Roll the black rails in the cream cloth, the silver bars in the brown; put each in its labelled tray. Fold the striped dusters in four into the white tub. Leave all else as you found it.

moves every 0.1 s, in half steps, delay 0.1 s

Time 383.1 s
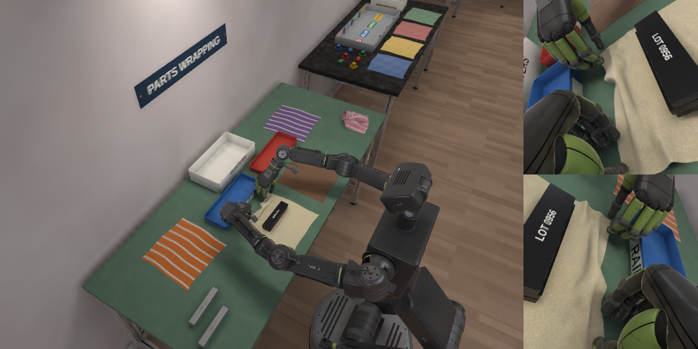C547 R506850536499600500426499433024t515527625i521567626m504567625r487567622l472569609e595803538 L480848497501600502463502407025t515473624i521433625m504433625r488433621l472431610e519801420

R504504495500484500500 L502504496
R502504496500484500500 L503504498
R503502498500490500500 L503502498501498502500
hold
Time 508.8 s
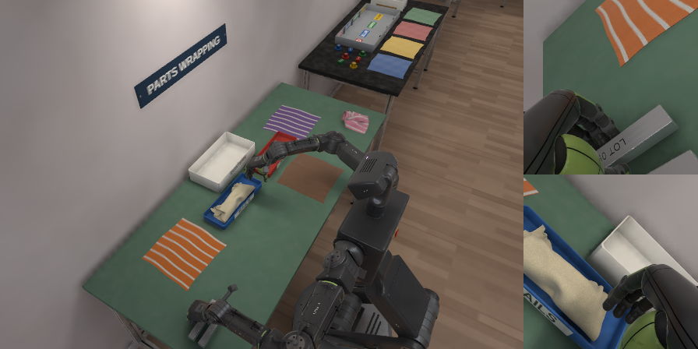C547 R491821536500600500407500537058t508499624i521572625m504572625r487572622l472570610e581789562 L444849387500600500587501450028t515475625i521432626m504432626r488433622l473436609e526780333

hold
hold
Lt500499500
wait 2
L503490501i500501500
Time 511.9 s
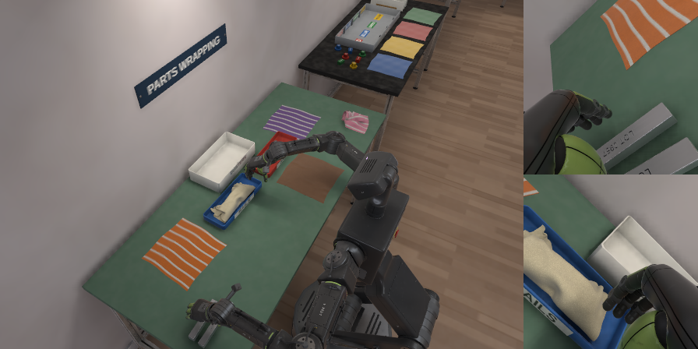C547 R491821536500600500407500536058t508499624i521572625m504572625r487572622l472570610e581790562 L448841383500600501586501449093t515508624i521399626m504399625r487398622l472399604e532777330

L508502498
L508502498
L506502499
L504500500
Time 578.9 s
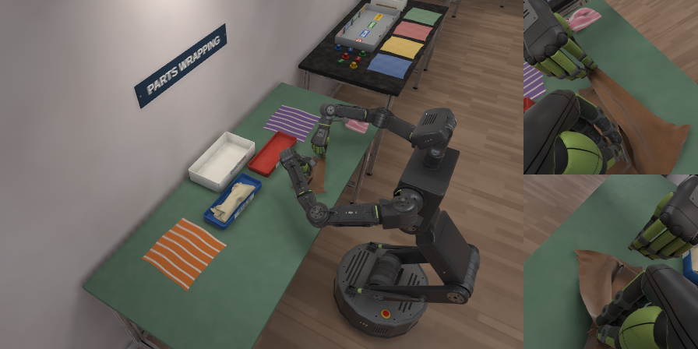C547 R576832586515598490448500415000t514540625i522551626m504552626r487547621l473549610e651801620 L552830551516598491448500415000t517452622i521439625m504453623r488449622l472447609e556803469

L519506493501500506500t498508502i500498500m500492502r499495501l499495501
L529510487505500509500t498519503i500493501m500483503r500488500l498488501
L536512485508502509500t498525503i500491501m500480502r500485500l499483500e501512462
L536516485506502510500t499519501i500492501m500485500l501485499
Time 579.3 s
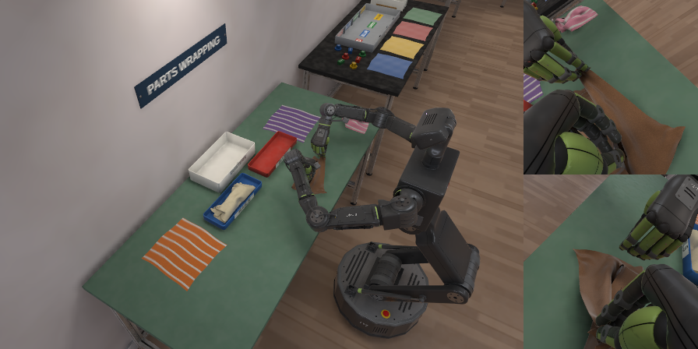C547 R576832586515598490447500415000t514540625i522551626m504552626r487547621l473549610e651801620 L557832549511599493448500415009t515463624i521435625m504442626r487442622l471439610e556804465

L534520486507500512500m500491500r500489500l501492499
L530522489507500512500i500498500m500495500l501495500
L529522490506500510500r500496500
L525524492
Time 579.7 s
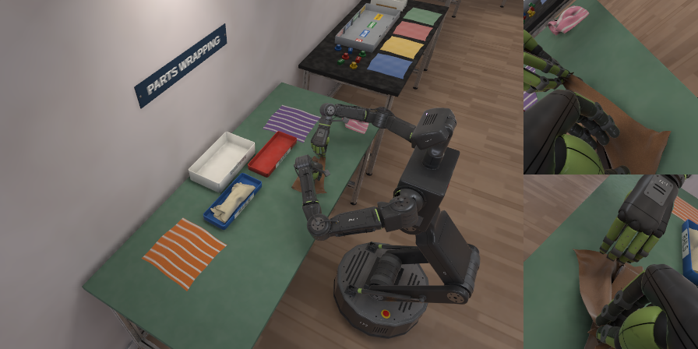C547 R576832586515598490447500415000t514540625i522551626m504552626r487547621l473549610e651801620 L563837547502600498448499415032t515477625i521429626m504429626r487429622l472427609e556807458

L524526493502500503500
L522530494
L517532494
L514526496502500499500
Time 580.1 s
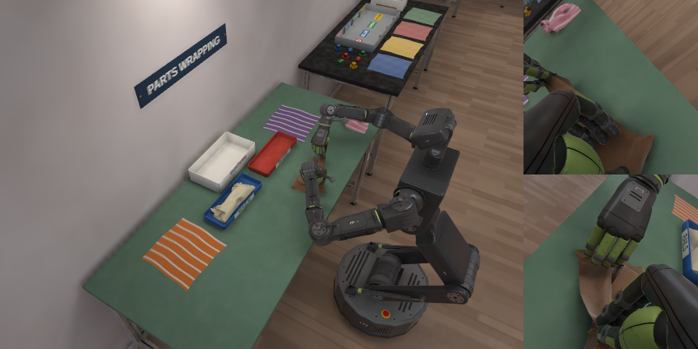C547 R576832586515598490447500415000t514540625i522551626m504552626r487547621l473549610e651801620 L568844546500600499448499415033t515477625i521429626m504429626r487429622l473426610e558811454

L510516497
L506508499
hold
hold
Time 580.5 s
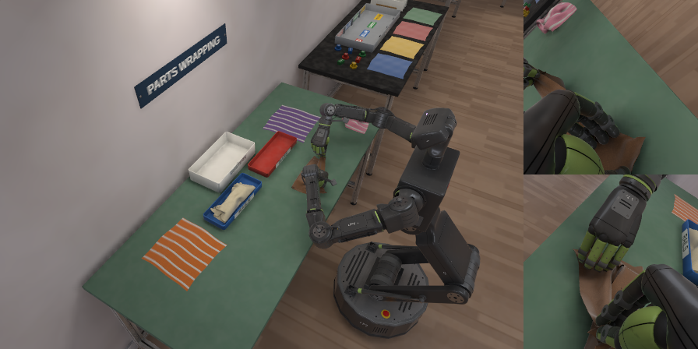C547 R576832586515598490447500415000t514540625i522551626m504552626r487547621l473549610e651801620 L569847545500600500448500415033t515477625i521429626m504429626r487429622l473426610e559813453

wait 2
L502502499
L502506499
L502506499
L502506499
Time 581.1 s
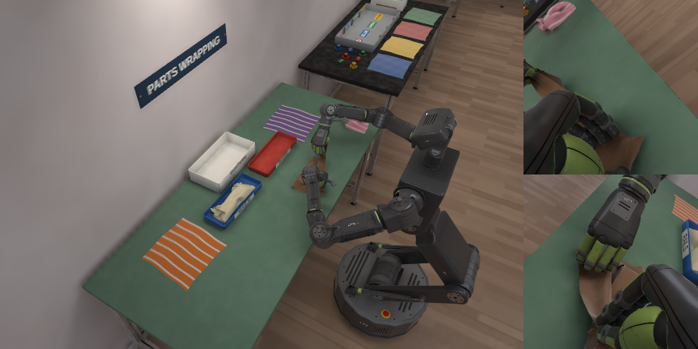C547 R576832586515598490447500415000t514540625i522551626m504552626r487547621l473549610e651801620 L569849545500600500448500415033t515477625i521429626m504429626r487429622l473426610e559814453

hold
hold
hold
L502500499
L502502499
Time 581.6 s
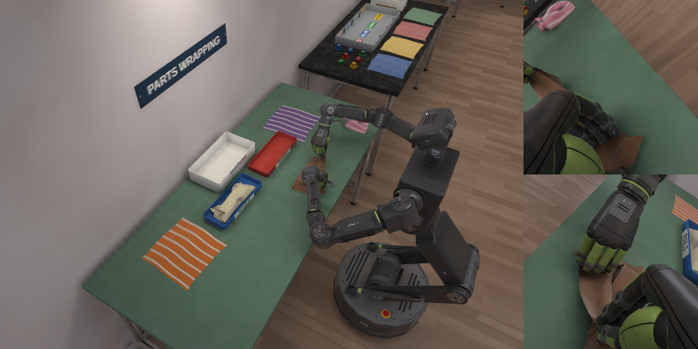C547 R576832586515598490447500415000t514540625i522551626m504552626r487547621l473549610e651801620 L569849545500600500448500415033t515477625i521429626m504429626r487429622l473426610e559814453

L502506499
L502506499
L502506499
L502508499
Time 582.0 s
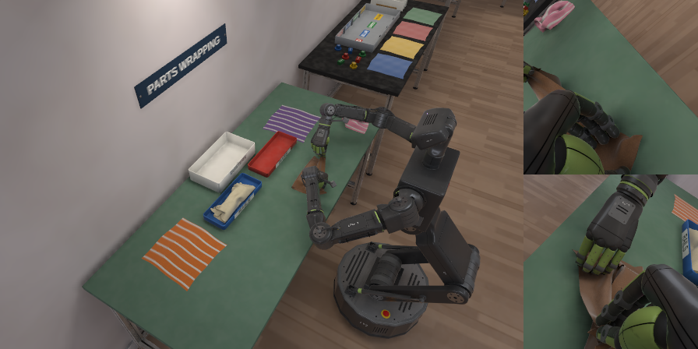C547 R576832586515598490447500415000t514540625i522551626m504552626r487547621l473549610e651801620 L569850545500600500448500415032t515477625i521430626m504429625r487429622l473426610e559815452

hold
Lt501500500
hold
L501506497m499500500
Li499498500
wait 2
L502506499t500495500i500504500m500505500r500505500l500504500
hold
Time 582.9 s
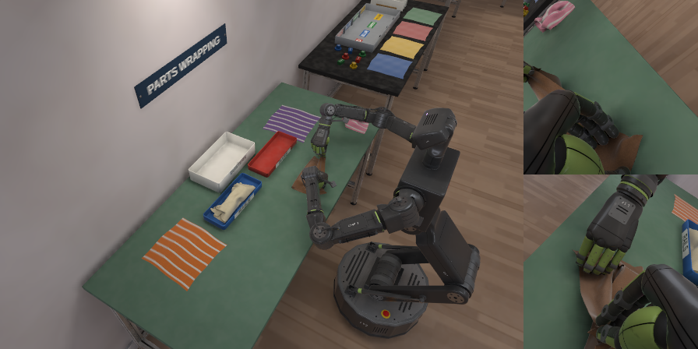C547 R576832586515598490447500415000t514540625i522551626m504552626r487547621l473549610e650801620 L569850546500600500448500415033t515477624i520429625m503429625r487429622l473426610e559815452

L503506501i501505500m501505500r500505500l500504500
Lt500495500i500505500m501505500r500505500l500505500
Lt500495500i500504500m500505500r500505500l500505500
L503506501t500495500i500505500m500505500r500505500l500506500
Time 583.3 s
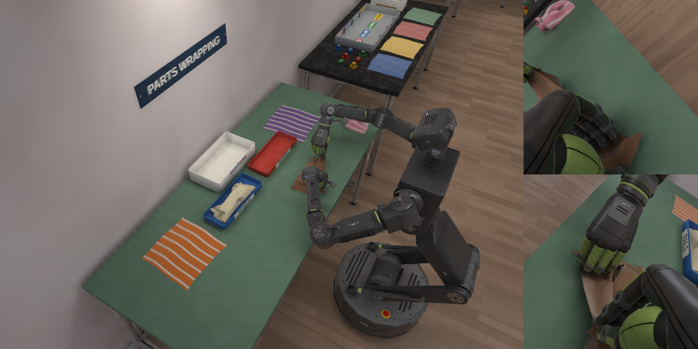C547 R576832586515598490447500415000t514540625i522551626m504552626r487547621l473549610e650801620 L569850546500600500448500415024t515474625i521434625m504435625r487435622l473431610e559815453

Lt500494500i500505500m500505500r500505500l500506500
Lt500494500i500505500m500505500r500505500l500506500
L504506500502500499500t500493499i500505500m500505500r500506500l500506500
L505506501t500492499i500505500m500505500r500506500l500506500
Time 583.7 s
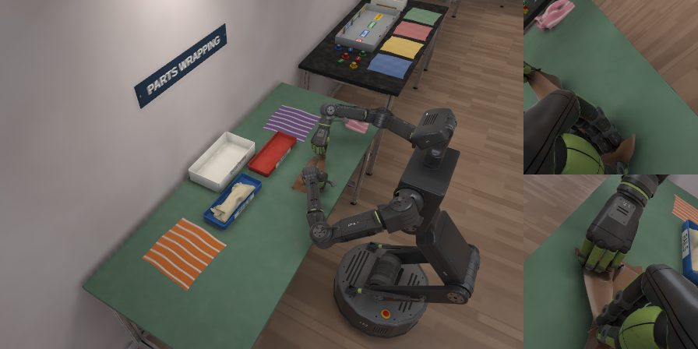C547 R576832586515598490447500415000t514540625i522551626m504552626r487547621l473549610e650801620 L569850546500600500448500415014t515470625i521440625m504441625r487441622l473439610e559815453

Lt501493499i500505500m500505500r500506500l500506500
L503506501501500497500t501495500i500505500m500505500r500506500l500506500
Lt500496500i500505500m500505500r500506500l500506500
L503506498502500499500t500496500i500506500m500505500r500505500l500505499
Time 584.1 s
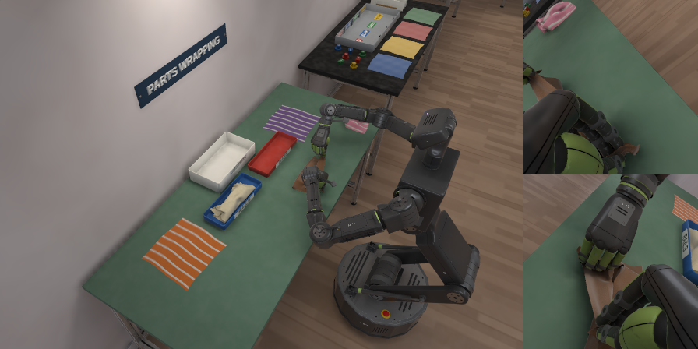C547 R576832586515598490447500415000t514540625i522551626m504552626r487547621l473549610e651801620 L570850547501600501448501415001t515463624i521446626m504447625r487448622l472446610e559815453

Lt500494500i500506499m500505500
Lt500496499i500504499m500502499
Lt501489497i499507498m500504498
Lt502482494i499511496m501506497
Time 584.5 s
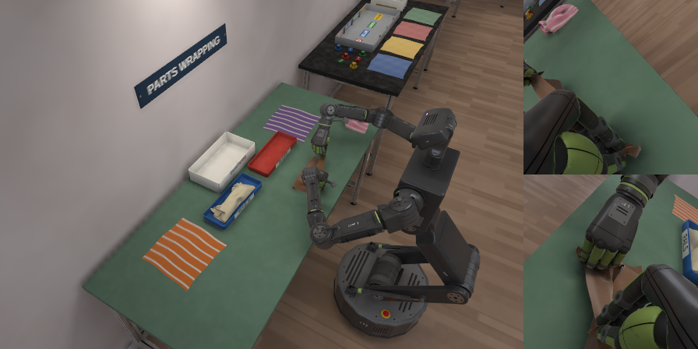C547 R576832586515598490447500415000t514540625i522551626m504552626r487547621l473549610e651801620 L570850547501600502448503415000t515463626i521448626m504449626r487453622l473451609e560815453

Lt502478492i499513495m501508497
L501506497
R502498499
Lt502478492
Lm501508496
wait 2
L501496495498500497500
L499484494495500496500
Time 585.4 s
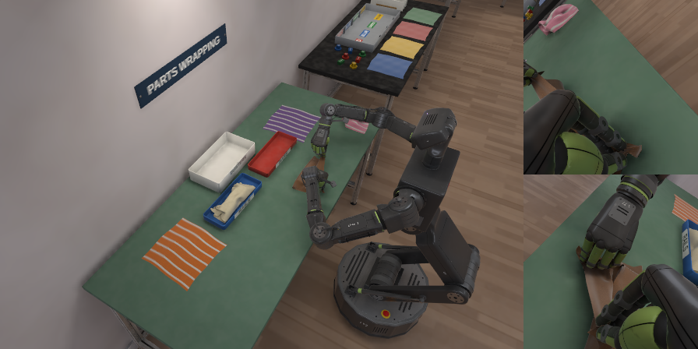C547 R576832586515598490447500415000t514540625i522551626m504552626r487547621l473549610e651801620 L570850547501600502448503415000t516463625i523449626m504449627r487453622l473451609e560815453

L494470494495500496500
L491462496494500494500
L486460499494500494500
L479462504494500494500
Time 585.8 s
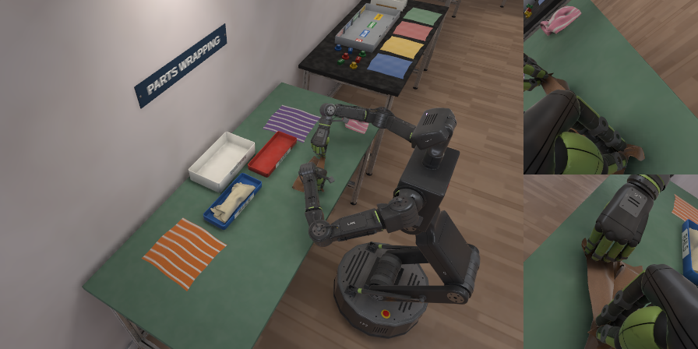C547 R576832586515598490447500415000t514540625i522551626m504552626r487547621l473549610e651801620 L568844546506600498448501415000t516463625i523449626m504449627r487453622l473451609e558813454

L473466505494500494500
L472468508494502494500
L471472510495502496500
L470476511495500496500
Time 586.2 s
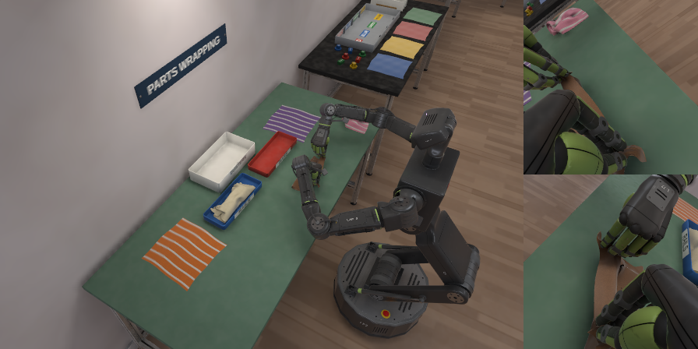C547 R576832586515598490447500415000t514540625i522551626m504552626r487547621l473549610e651801620 L562837547510599494447500415000t516463625i523449626m504449627r487453622l473451609e557808459

L466480513496500493500
L465482516496500493500
L473488514497500495500
L482492509
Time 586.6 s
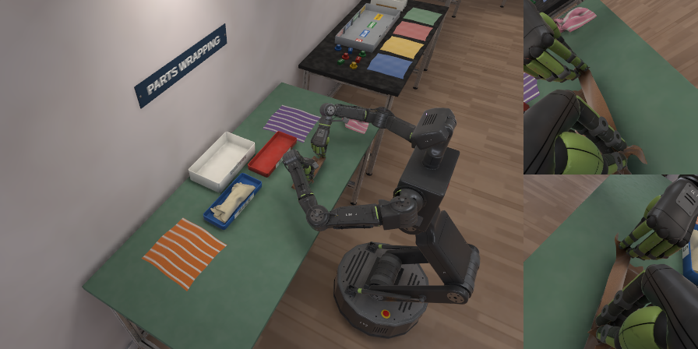C547 R576832586515598490447500415000t514540625i522551626m504552626r487547621l473549610e651801620 L555833551515598491447500415000t516463625i523449626m504449627r487453622l473451609e556805467

L492494502
L497496499500498500500
hold
L502498499500500500500
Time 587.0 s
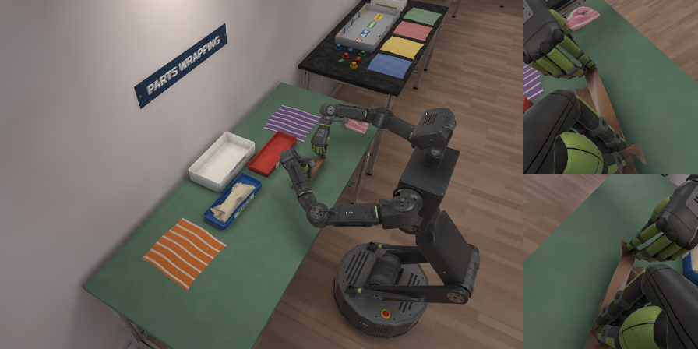C547 R576832586515598490447500415000t514540625i522551626m504552626r487547621l473549610e651801620 L553832552516598490448500415000t516463625i523449626m504449627r487453622l473451609e556804470

hold
L503498498
R505498497 L505498497 B502500500
R510498494 L509498495 B504500500
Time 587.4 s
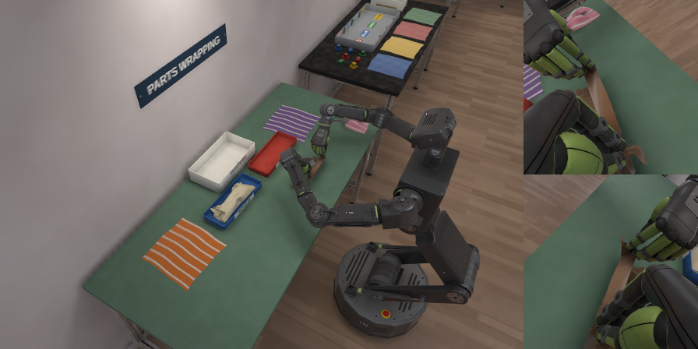C547 R576832586515598490447500415000t514540625i522551626m504552626r487547621l473549610e651801621 L553832552516598490448500415000t516463626i523449626m504449627r487453622l473451609e556804470

R512500493 L512498493 B506500500
R514500492 L514498489 B508500500
R519498489e511496507 L518498487 B510500500
R521498485 L521500488 B511500500
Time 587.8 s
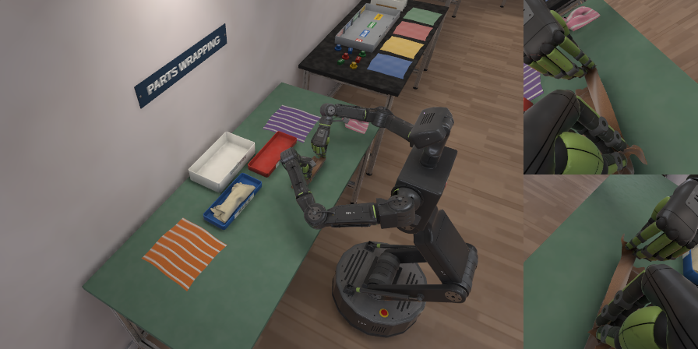C547 R576832586515598490447500415000t514540625i522551626m504552626r487547621l473549610e650802623 L553832551516598490448500415000t516463626i523449626m504449627r487453622l473451609e554804469

R522496487 L522498487 B513500500
R526498484 L526498484 B514500500
R526498484499500498500 L527498483 B514500500
R527498483 L527498483 B515500500
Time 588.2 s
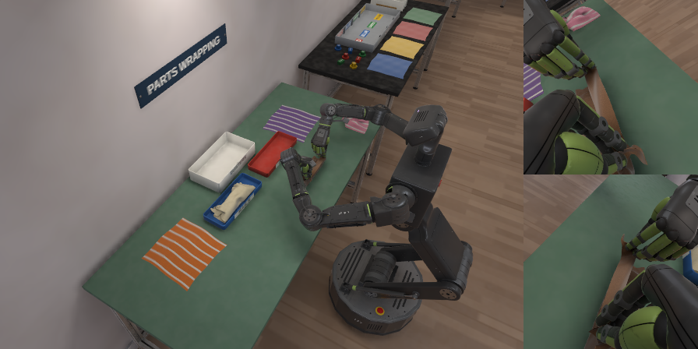C547 R576832586515598490447500415000t514540625i522551626m504552626r487547621l473549610e650802627 L553832552516598490448500415000t516463626i523449626m504449627r487453622l473451609e549806468

R529498482 L529496482e499500479 B516500500
R529500482 L529498482e499500479 B516500500
R528498481 L526498482e500502481 B515500500
R529496482 L526498482 B515500500
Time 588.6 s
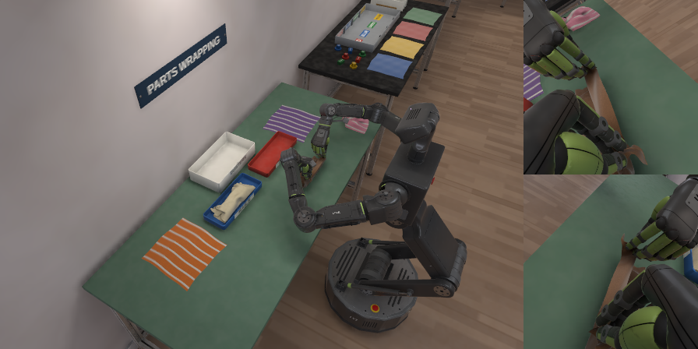C547 R576832586516598490447500415000t514540625i522551626m504552626r487547621l473549610e648803632 L553832552516598490448500415000t516463626i523449626m504449627r487453622l473451609e544806466

R527498483 L527498483 B515500500
R524500486 L526498484 B514500500
R522500487 L522498487 B512500500
R522498487 L522496487 B511500500
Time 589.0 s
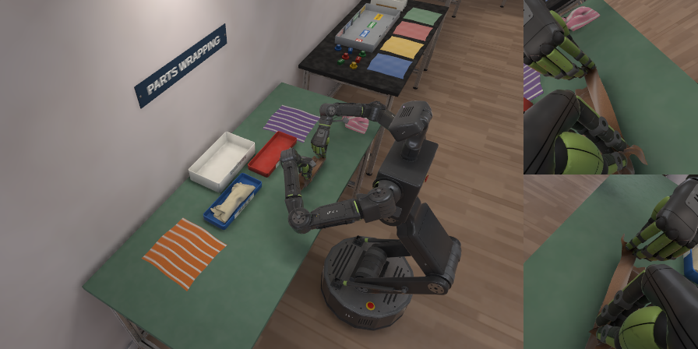C547 R576832586516598490447500415000t514540625i522551626m504552626r487547621l473549610e647804637 L553832551516598490448500415000t516463626i523449626m504449627r487453622l473451609e538807466

R521496488 L521496488 B510500500
R514498489 L515498491 B509500500
R512500493 L512500493 B507500500
R509498495 L509498495 B504500500
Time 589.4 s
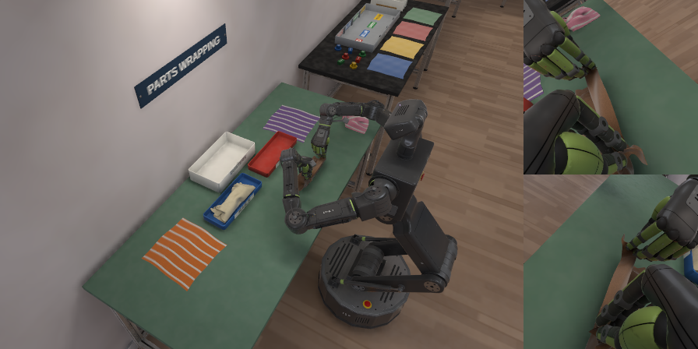C547 R576832586516598490447500415000t514540625i522551626m504552626r487547621l473549610e645804640 L553832552516598490448500415000t516463626i523449626m504449627r487453622l473451609e535808466

R507496496 L507498496 B502500500
hold
hold
hold
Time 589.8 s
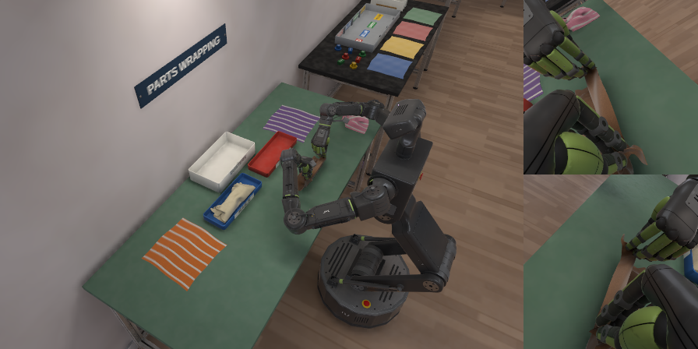C547 R577832586516598490447500415000t514540625i522551626m504552626r487547621l473549610e645804641 L554832551516598490448500415000t516463626i523449626m504449627r487453622l473451609e534808465

R493498504498500497500 L493498504498500497500
R485498509495500491500 L486496508495500491500
R478500513493500488500 L479496512493500488500
R474502516491498485500 L473498514491500485500
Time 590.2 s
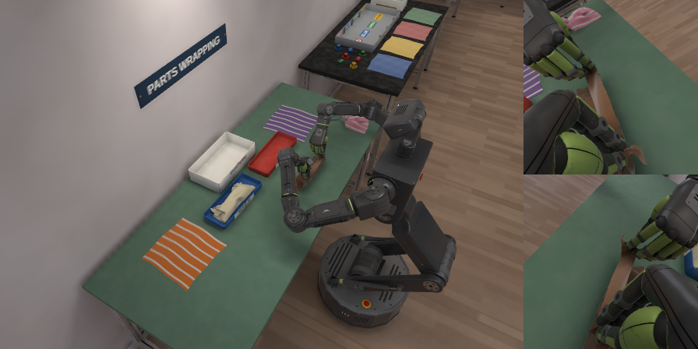C547 R574832587520597487447500415000t514540625i522551626m504552626r487547621l473549610e643804640 L552832553520597488448500415000t516463626i523449626m504449627r487453622l473451609e534808468

R473502517490498483500 L473500514490500483500
R473504514490500483500 L476502514490500483500
R475510513491500482500 L478508513488500484500
R476516514491500482500 L478514513488500484500
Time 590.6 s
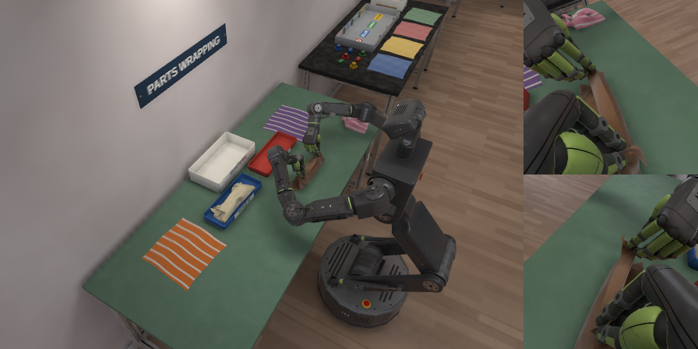C547 R569833591533592479448500415000t514540625i522551626m504552626r487547621l473549610e635805637 L546833556533592480448500415000t516463625i523449626m504449627r487453622l473451609e534808475

R478520513490500483500 L479518512490500483500
R481524511490500483500 L483522510490500483500
R485526509491500485500 L486524508490500483500
R488526507491500485500 L488524507491500485500
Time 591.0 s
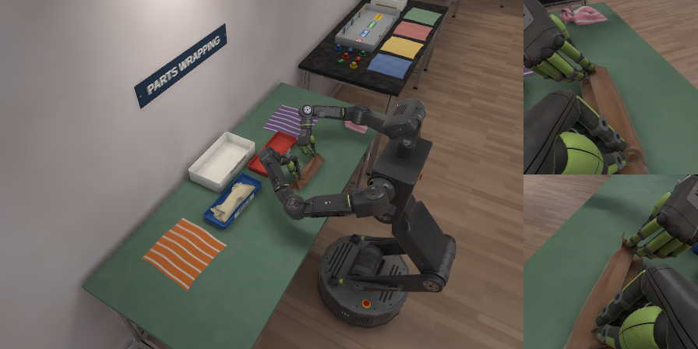C547 R564838593545585472448500415000t514540625i522551626m504552626r487547621l473549610e627807632 L542837558545585472448500415000t516463625i523449626m504449627r487453622l473451609e535809484

R490524506491500485500 L490524506491500485500
R490522506492500486500 L491522505491500485500
R491520505494500490500 L493518504492500491500
R493516504498500492500 L494516501495500496500
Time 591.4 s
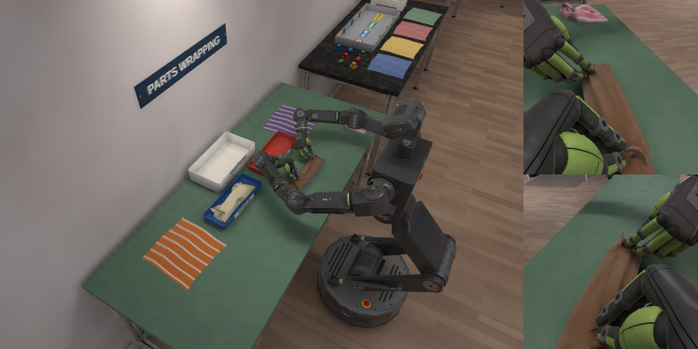C547 R562844595554577466448500415000t514540625i522551626m504552626r487547621l473549610e620809627 L540842560555576467448500415000t516463626i523449626m504449627r487453622l473451609e537810492

R494514501499500494500 L494512501498500497500
R494512501498500497500 L497512502498500497500
R497508502499500498500 L498510501498500497500
R498504501499500498500 L498506501
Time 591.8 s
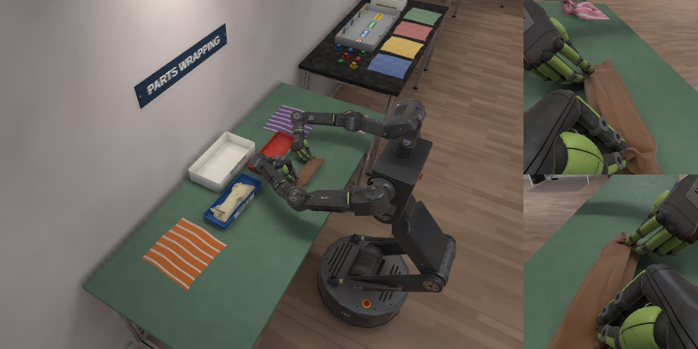C547 R560847596558574465448500415000t514540625i522551626m504552626r487547621l473549610e616809624 L538845561558574465448500415000t516463626i523449626m504449627r487453622l473451609e538810496

hold
L502500499498500501500
L503500498
L503500498500500500500
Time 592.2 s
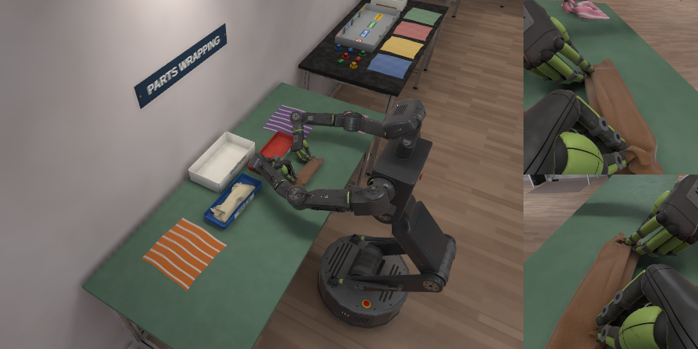C547 R560848596558573464448500415000t514540625i522551626m504552626r487547621l473549610e615809623 L538845561558573464448500415000t516463626i523449626m504449627r487453622l473451609e538810498

hold
hold
R504498502t503521492i498489496 L501500497t501478492
R505498504t502512495i499496498m500501498r500507501l499505501 L500500496t500487495i498504498m500502497r499493500l498494502
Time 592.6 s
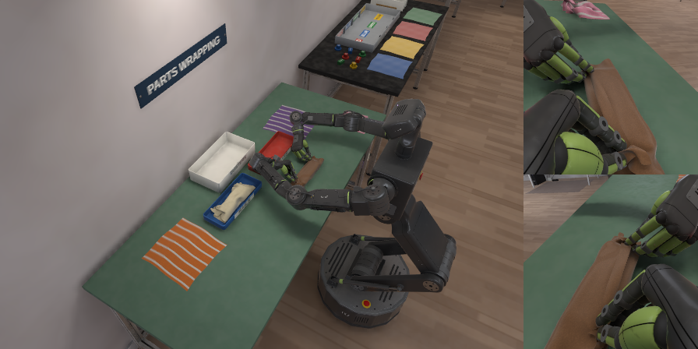C547 R560848596558573465448500415000t514540625i522551626m504552626r487547621l473549610e615809623 L538845561558573464448500415000t516463626i523449626m504448627r487453622l473451609e538810498

R505498504t501494499i499511501m500513500r499515502l498517501 L499498494t500504498i499490500m499488498r499483501l498486502
R505498504t501483499i500516500m500515500r500521501l499525500 L499498494t499515499i498482500m500483499r500476500l499480501
R505498504t501480499i500522500m500519500r500520500l501521499 L497498495t500519500i499480500m500485499r500481500l501480499
R505496504t500484500i500519499m500512500r501512499l501511499 L497498495i498480499m500487500r501488499
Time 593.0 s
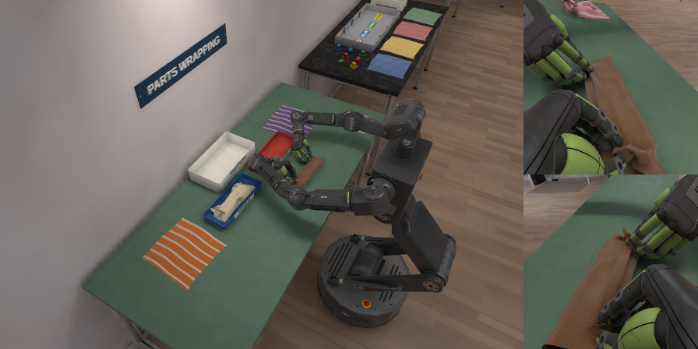C547 R561848597558573464448500415016t515531624i521560627m504564626r487564623l471568610e616809623 L537845560558573464448500415018t515470624i522438626m504436626r487434622l471435611e538810497

R505496504t500493500i500512498m500506500r501507499l501504499 L499496494t500506500i498485498m500493500l501493499
R505496504t500499500i500503499 L499496494m500496500
R504498502 L499496494i500501500
R504498502 L499496494i501505501
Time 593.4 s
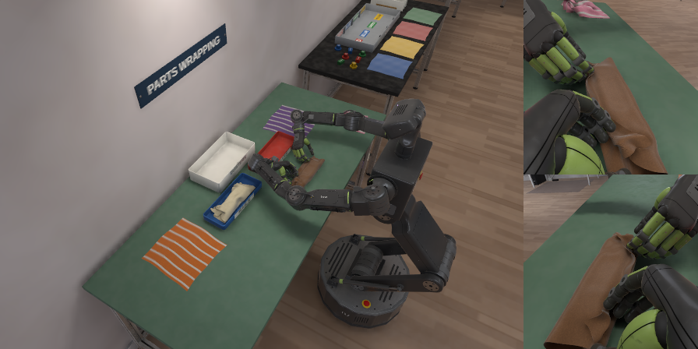C547 R561847598558573464448500415038t515520624i521574625m504573625r488573621l472575609e616809624 L536845559558573464448500415041t515480624i520420624m504427625r487426622l472425609e538810497

R505496504 L499496494i501506501
R503496505 L499498494
L500498496
hold
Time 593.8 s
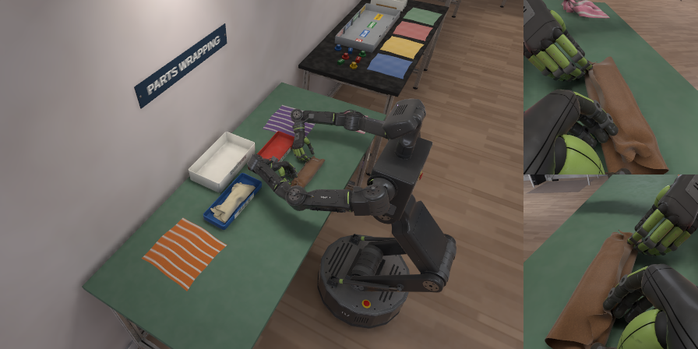C547 R561847600558573464448500415037t515521624i521573625m504573625r488574621l472575609e616809624 L535845558558573464448500415038t515480624i521426625m504427625r487426622l472425609e538810497

R503498498
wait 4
L503496498
hold
hold
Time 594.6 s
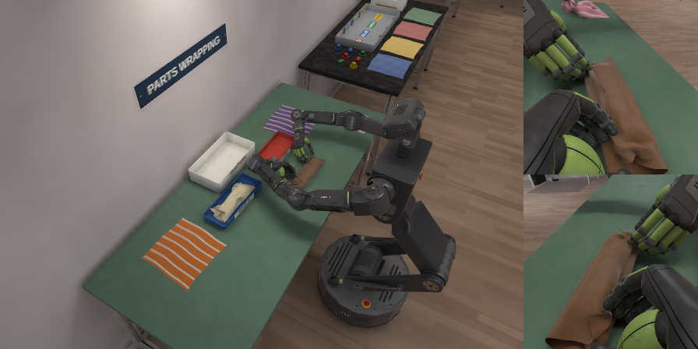C547 R562847600558573465448500415037t515521624i521573625m504573625r488574621l472575609e616809624 L535845558558573464448500415038t515480624i521427625m504427625r487426622l472425609e538810496

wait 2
R498496504501500502500 L496498500502500503500
R494494509503500505500 L489496502504500507500
R490490511504500507500 L485490502505500509500
R490488511506500510500 L482488501506498510500
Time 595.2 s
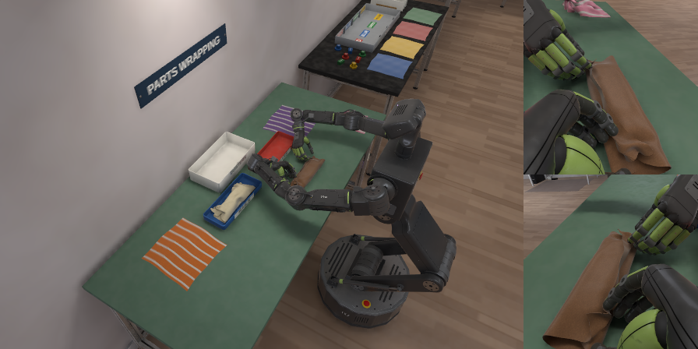C547 R561847601557575465448500415037t515521624i521573625m504573625r488574621l472575609e616808624 L534845558556575465448500415038t515480624i521427625m504427625r487426622l472425609e538809497

R495486508510504513500 L487488498507494515500
R503484505515510514500e536492532 L496486493507492519500
R508482502518512517500e547490539 L502482492507488524500e484494442
R510478501518514517500 L504480491506486525500
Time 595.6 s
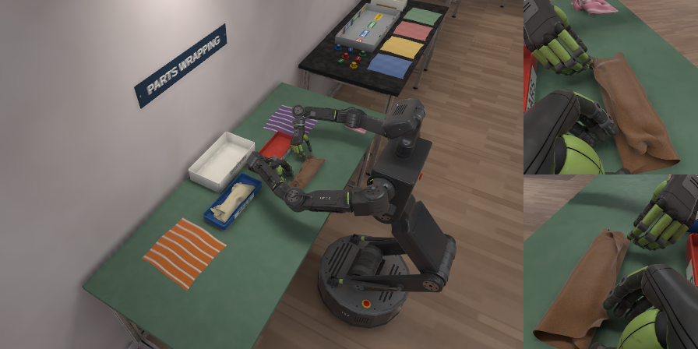C547 R559845603549582470445502417037t515521624i521573625m504573625r488574621l472575609e620806628 L531843558549582471451498413038t515480624i521427625m504427625r487426622l472425609e536808492

R510476501519516516500 L501478490506486525500
R509476499519516516500 L501476490508484525500
R508474498518514517500 L502472492508484525500
R508472498518514517500 L502472492507486524500
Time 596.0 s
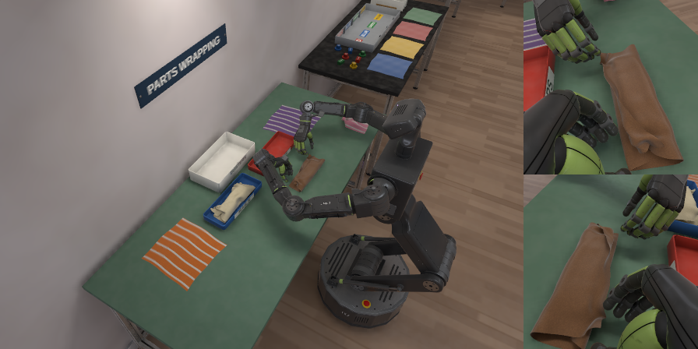C547 R560841604535591478435506424037t515521624i521573625m504573625r488574621l472575609e631804635 L530839557535592480462494408038t515480624i521427625m504427625r487426622l472425609e533806478

R508478498515512514500 L501476495506490517500
R506484499510508508500 L502482496504492511500
R504490500503504505500 L501490497501496506500
R502496499501500502500
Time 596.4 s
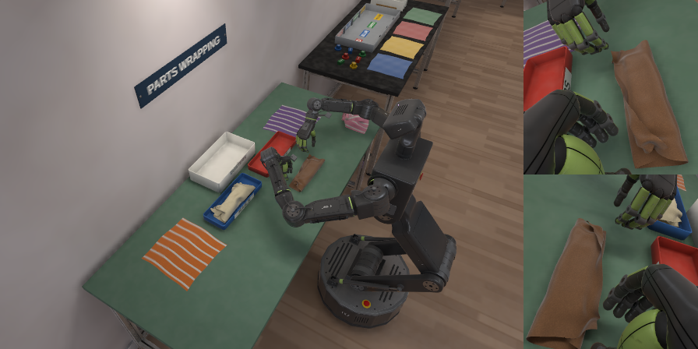C547 R561836604523596486428507430037t515521624i521573625m504573625r488574621l472575609e637802639 L530834556523596487471494405038t515480624i521427625m504427625r487426622l472425609e532804471

L502498499500500500500
hold
R503496498
R506494499503500501500 L506498499499494503500
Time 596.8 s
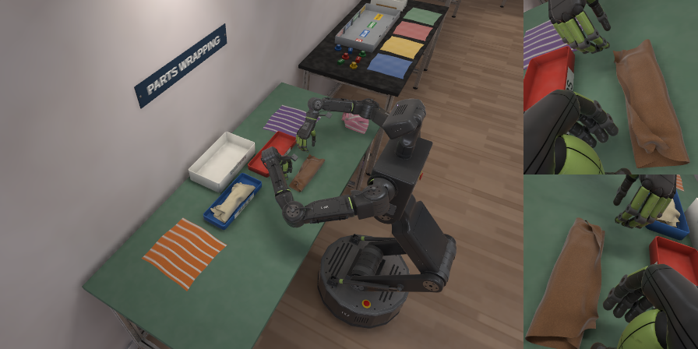C547 R561836604523596486428507431037t515521624i521573625m504573625r488574621l472575609e638802639 L530834556522597487471493404038t515480624i521427625m504427625r487426622l472425609e532804471

R512492500505502501500 L512498500496486505500
R517490501508502502500 L514498501494478506500
R521488504508502502500 L517498501492472507500
R524486504508502502500 L522498501491470508500
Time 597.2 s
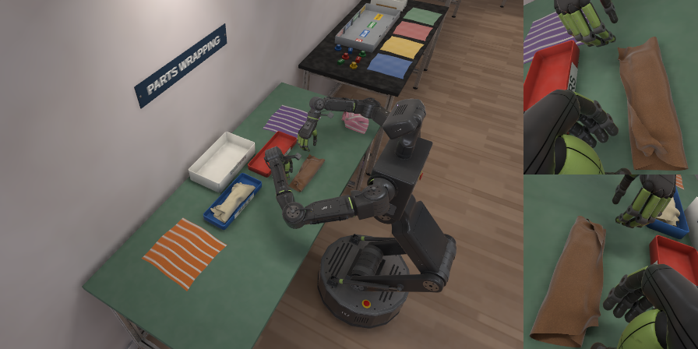C547 R563835604522597490428509431037t515521624i521573625m504573625r488574621l472575609e640801640 L531834556521597486481490402038t515480624i521427625m504427625r487426622l472425609e532803469

R525486506511502503500 L522498501492472510500
R523488507511502503500 L520500502494472509500e497484495
R523488507510502501500 L520500502492470507500
R524486509510502501500 L521498499491470508500
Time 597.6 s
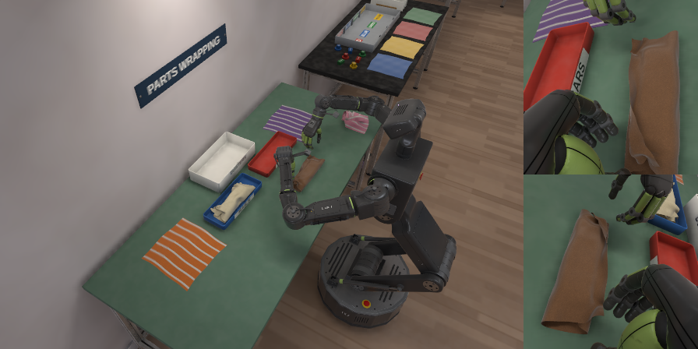C547 R568832606519598498426513434037t515521624i521573625m504573625r488574621l472575609e646798643 L536834557518597484507483402038t515480624i521427625m504427625r487426622l472425609e532800467

R525486511510502501500 L521500499491472508500
R528486511509502504500 L521500499492472507500
R526486512509502504500 L522500501494472509500
R526486512510502501500 L522500501492470510500
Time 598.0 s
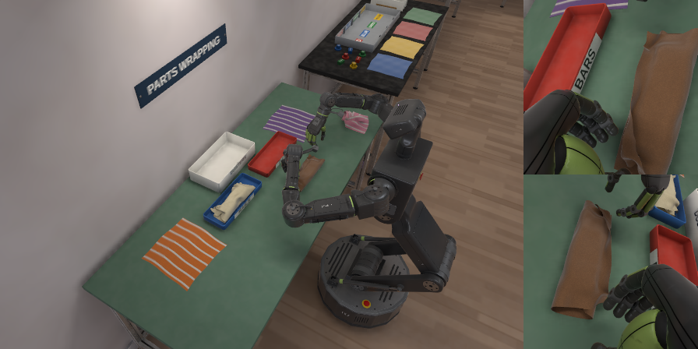C547 R573830609518598504425516436037t515521624i521573625m504573625r488574621l472575609e650796644 L540835557516597482527478406038t515480624i521427625m504427625r487426622l472425609e531798468

R526486512510502501500 L521500499491470508500
R527486514508502502500 L520500498492472507500
R527486514508504502500e529484506 L521500499494472506500
R528486516505508501500 L522502498495470503500
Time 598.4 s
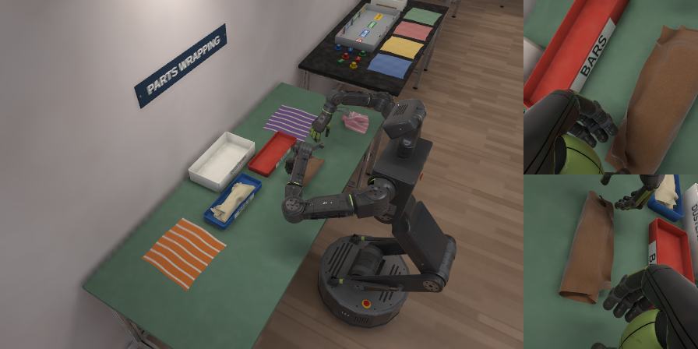C547 R578827613516598511424519438037t515521624i521573625m504573625r488574621l472575609e656794645 L544835557514597480549475416038t515480624i521427625m504427625r487426622l472425609e531797472

R530486519501510502500 L521506496498468501500
R530486522498512501500 L520508495500468500500
R531486524498512501500 L520510495500470500500
R532486525498512501500 L520512495500470500500
